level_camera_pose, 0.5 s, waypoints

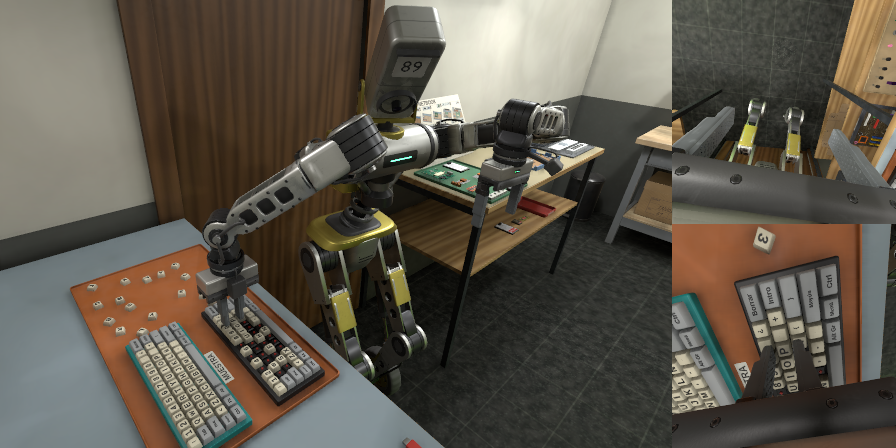R -193 573 643, 0 100 0, 74 0 67, 22. L 358 376 768, 0 100 0, -82 0 -57, 110. Base. Camera 619, 2 47 88, 100 -4 0
R452643411500600500574500567022 L590594442500600500418500443110 B500500500

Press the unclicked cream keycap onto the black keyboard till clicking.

R452643410500600499574500567022 L590594442500600500419500442110
